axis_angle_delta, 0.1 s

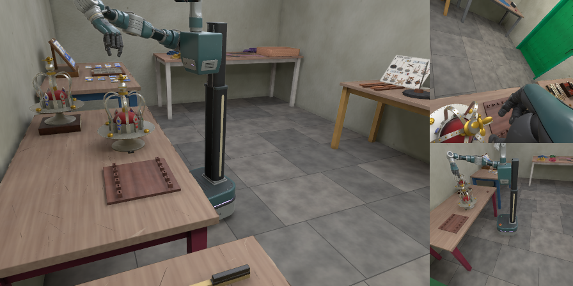R 566 171 1156, 0 1 -100, -52 86 0, 19, tips 15 23 124, 15 71 126, 6 43 74, -10 40 66, -22 39 59. Base. Camera 950 1458 1308, -53 -74 -40, -82 57 3

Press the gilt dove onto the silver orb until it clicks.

position: 0.2 0.0 1.7; rotation: -0.96 0.24 -0.15 0.1; gripper: 1.9; thumb: 0.0 0.0 0.0; index: 0.0 -0.1 0.0; middle: 0.0 0.1 0.0; ring: 0.0 0.0 0.0; little: 0.0 0.0 0.0
base: 0.0 0.0 0.0
